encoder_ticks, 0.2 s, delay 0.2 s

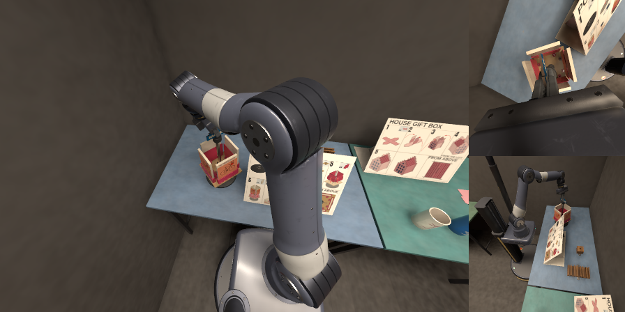R joints -47 33 68 -20 80 -84, 451 312 322, 23 -24 -94, -71 -70 1, 4. Torso joints 555. Base. Head 10 53. Camera 14 167 772, 60 10 -80, 17 -99 0
1514,2427,2825,1825,2960,1093,4,555,0,0,2048,2157,2649

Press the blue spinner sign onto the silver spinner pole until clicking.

1514,2439,2849,1823,2926,1105,0,555,0,0,2048,2156,2649
